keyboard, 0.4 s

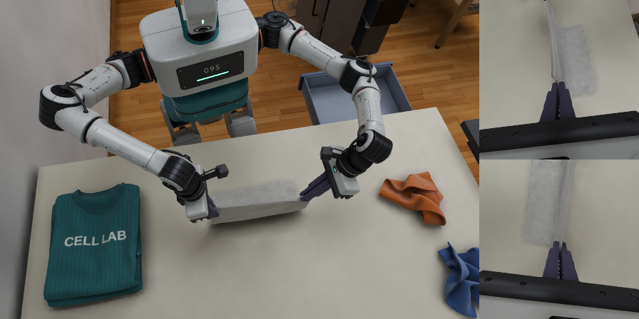R -89 898 299, 21 98 -1, 17 -5 -99, 3. L 171 891 343, -46 88 -11, -17 4 99, 3. Base. Camera 1871, -2 89 46, 100 2 0

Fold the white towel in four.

R> d5 f19 s28 k2 x3 L> d5 f19 s28 k2 x3
